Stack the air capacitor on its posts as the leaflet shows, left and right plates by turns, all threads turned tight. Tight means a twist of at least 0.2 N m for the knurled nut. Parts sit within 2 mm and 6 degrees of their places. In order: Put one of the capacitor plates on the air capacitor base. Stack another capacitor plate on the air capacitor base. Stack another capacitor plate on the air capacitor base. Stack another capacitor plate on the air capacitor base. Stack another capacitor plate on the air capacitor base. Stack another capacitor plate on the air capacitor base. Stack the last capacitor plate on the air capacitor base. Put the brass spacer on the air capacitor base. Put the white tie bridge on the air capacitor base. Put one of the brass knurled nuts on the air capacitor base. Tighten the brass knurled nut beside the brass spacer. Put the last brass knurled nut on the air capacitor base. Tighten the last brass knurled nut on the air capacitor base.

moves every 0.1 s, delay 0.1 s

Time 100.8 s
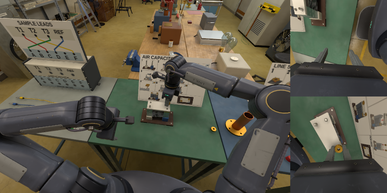C547 R531627355500600500561500579024e587562300 L470622314508595529487530406070e388572287

R503498498500564500500e492490494
R502498498500565500500
R502498498499564500500
R502498498499564500500
R502498498500563500500
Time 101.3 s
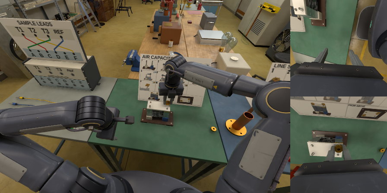C547 R531626355500600500598500479025e582556297 L470621314508595529487530406070e388572287

R502498498500563499500
R502498498500563499500
R502498498500558500500
R502498498500550500513
R502498498500531500500
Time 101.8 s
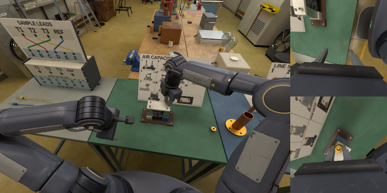C547 R531627355500600500538500408024e578551294 L470621314508595529487530406070e388571287

hold
R501498498500503500500
R500499499500498500500
R500499499500481500500
R500500499500462500500
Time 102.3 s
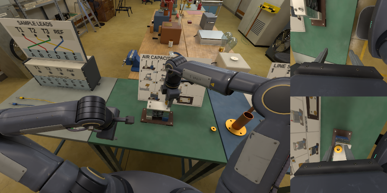C547 R531626355500600500515500401037e577551293 L470621314508595529487530406070e388572287

R501500499500448500500
R500500499500442500500
R501499499500439500500
R500499499500437500500
R500500499500438500500
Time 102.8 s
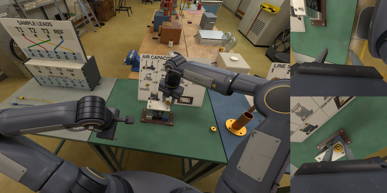C547 R531626355500600500590500457037e582555296 L470621314508595529487530406070e388572287

R500500499500437500500
R501500499500439500500
R501499499500437500500e511515509
R501499499500439500500
R501499499500438500500
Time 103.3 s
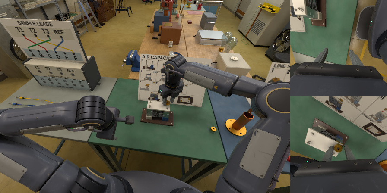C547 R531626355500600500578500562037e587562300 L470621314509595529487530406070e388572288

R500500499500437500500
R500500499500438500500
R500500499499437500500
R500499499499439500500
R500499499500437500500
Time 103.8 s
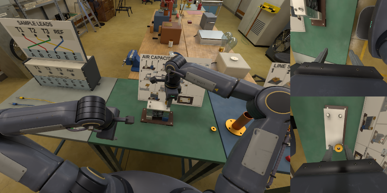C547 R531626355500600500477500597037e590569304 L470621314508595529487530406070e388572287

R501499499500438500500
R500500498500437500500e506518509
R501500499500439500500
R501500499500444500500
R500499499500453500478
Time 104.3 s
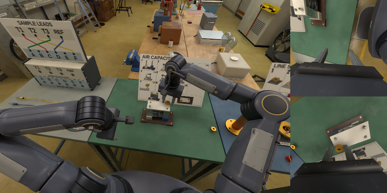C547 R531626355500600500406500533037e593575307 L470622314508595529487530406070e388572287

R500499499500471500500
R500499499500488500500
hold
hold
hold
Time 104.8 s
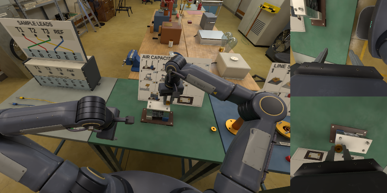C547 R531626355500600500401500488025e594578309 L470622314508595529487530406070e388572287

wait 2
R502499499500519500500
R502499499500540500500
R502499499500555500500
R502499499500559500500
R502499499500562500500e496488494
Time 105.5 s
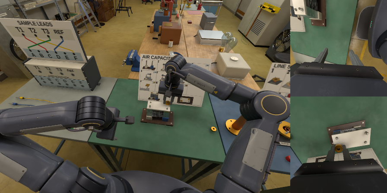C547 R531626355500600500406500534024e593575307 L470622314508595529487530406070e388572287

R502499499500564500500
R502499499500563500500
R502499499500564500500
R502499498500564500500
R502499498500565500500
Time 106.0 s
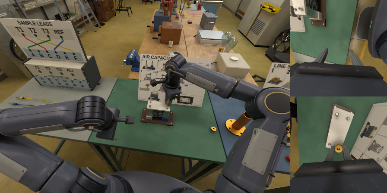C547 R531626355500600500487500599024e590568303 L470621314508595529487530406070e388572287

R502499498500563499500
R502499498500564499500
R502499498500564500500
R502499498500563500500
R502499498500564500500e492490495
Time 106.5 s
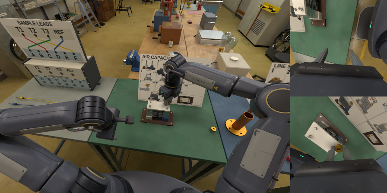C547 R531626355500600500590500545024e585559298 L470621314508595529487530406070e388571287

R502499498500563500500
R502499498500563500500
R502499498500563500500
R502499498500564500500
R502499498500563500500
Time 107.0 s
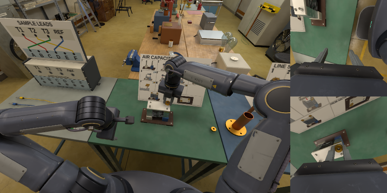C547 R531627355500600500579500439024e580553295 L470622314508595529487530406070e388572287

R502499498500558500500
R502499498500549500513
R502498498500531500500
R502498498500512500500
hold
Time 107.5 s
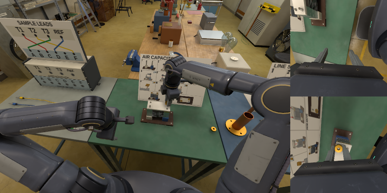C547 R531627355500600500513500401024e577550293 L470622314508595529487530406070e388572287

R501499499500501500500
R500500499
R500500499500498500500
R500499499500484500500
R501499499500468500500
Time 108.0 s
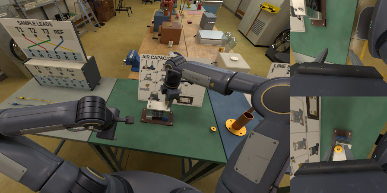C547 R531626355500600500513500401037e576550293 L470622314508595529487530406070e388572287

R501500499500453500500
R501500499500443500500
R500499499500439500500
R500499499500438500500
R500500499500437500500
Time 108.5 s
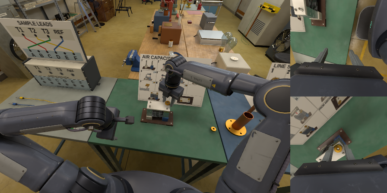C547 R531626355500600500582500442037e580554296 L470622314508595529487530406070e388572287

R501500499500437500500
R501499499500437500500
R501499499500440500500e511515509
R500499499500447500500
R500500499500458500478
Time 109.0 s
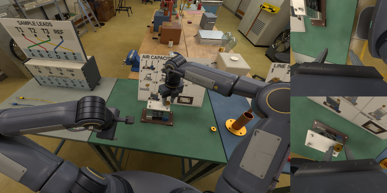C547 R531626355500600500582500557037e587562300 L470622314509595529487530406070e388572288

R500499499500476500500
hold
R501499499500499500500
hold
R501500499
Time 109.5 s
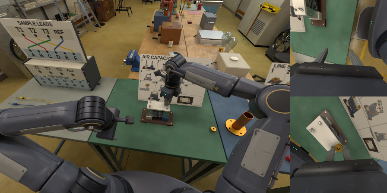C547 R531626355500600500562500578025e588563301 L470622314508595529487530406070e388572288

R501500499500504500500
R501500499500523500500
R501500499500544500500
R501500499500558500500
R501500499500562500500
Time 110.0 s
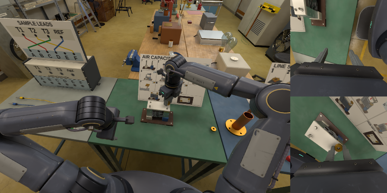C547 R531626355500600500583500556024e586561300 L470622314508595529487530406070e388572288

R502500499500563500500
R502500500500563500500
R502500500500563499500
R502499500500563499500
R503499499500561499500
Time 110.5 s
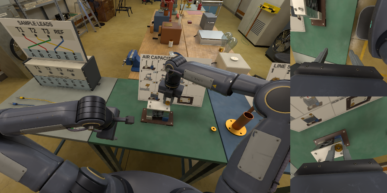C547 R531626355499600500587500451024e581555296 L470622314508595529487530406070e388572288

R503499499500557499500
R503499499500537499500
hold
hold
hold
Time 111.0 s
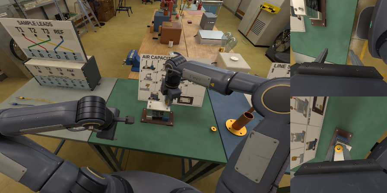C547 R531626355500600500531500405025e577551294 L470622314508595529487530406070e388572287

R502499498500501500514
hold
hold
R502499498500501499500
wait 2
R501496499
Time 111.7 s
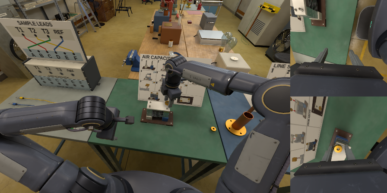C547 R531626355500600500530500405039e577551294 L470622314508595529487530406070e388572288

R502490499500498500500
R508485497500493500500
R518486493500484500500
R532492490500473500500
R542502487500464500500
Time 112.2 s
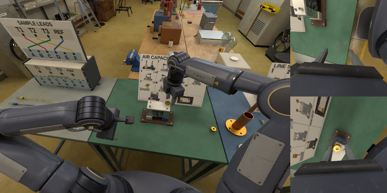C547 R535621354500600500540500409039e579550291 L470622314509595529487530406070e388572287

R548509486500460501510
R549512485500458500500
R548513484500456500500e528503478
R547515483500456500500e526504478
R546517482500457500500e523504477
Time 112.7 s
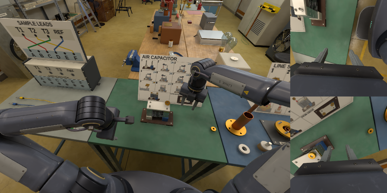C547 R560626346500600500593500464049e596550277 L470622314509595529487530406070e388572288

R545519481500457500500
R544520480500456500500
R543521480500456500500
R541521481500458500500
R537519482500462500500
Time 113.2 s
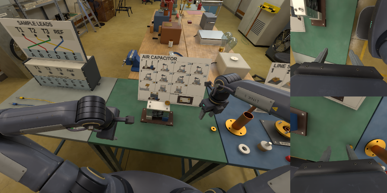C547 R582636338500600500594500534049e604551267 L470621314509595529487530406070e388572288

R530515485500470500500
R521510489500479499500
R511505495500488499500
R504502498
R501500499500499500500
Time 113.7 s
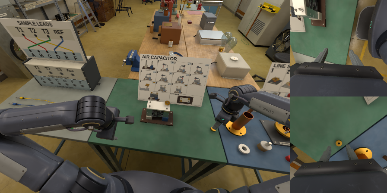C547 R595643332500600500569500573049e609553261 L470621314508595529487530406070e388572288

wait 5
R499499499
hold
hold
hold
R499505499
R499511499
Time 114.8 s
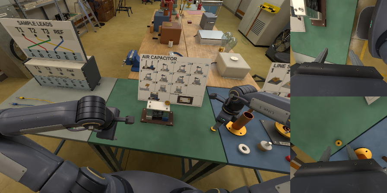C547 R595644332500600500568500573049e609554261 L470621314508595529487530406070e388572288

R499518499
R500521499
R500520499
R500517499
R499511499
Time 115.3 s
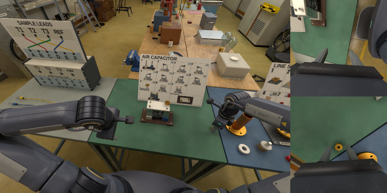C547 R595654332500600500568500573049e612558265 L470621314508595529487530406070e388572288

R500507499500500500464
R500503499
hold
hold
hold
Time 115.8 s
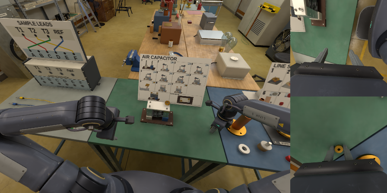C547 R595656332500600500568500573026e613559266 L470621314508595529487530406070e388572288

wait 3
R497492499500498500500
R492484499500494500500
R481475500500484500500
R469471500500474500500
R458469500500464500500
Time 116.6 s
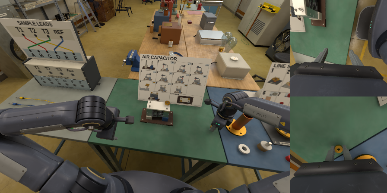C547 R591650332500600500560500580026e611556265 L470621314508595529487530406070e388572288

R453472499500460500500e496498507
R450473499500458500500
R449473499500456501500
R450473500499457501500
R449473501499457500500
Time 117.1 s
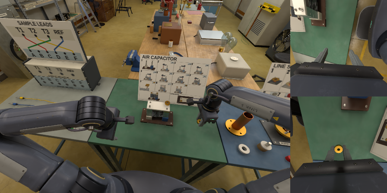C547 R568636332500600500493500600026e608555268 L470622314508595529487530406070e388572288

R450476503500458500500
R449479506500457500500
R450483511500457500500
R448487515500456500500
R449491519500457501500
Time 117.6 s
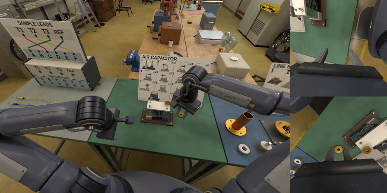C547 R541624335501600500425501566026e602560286 L470622314508595530487530406070e388571288

R449493522500457501500
R450495524500457500500
R451497523501458500500
R459500519501466500500
R470502514501475501500
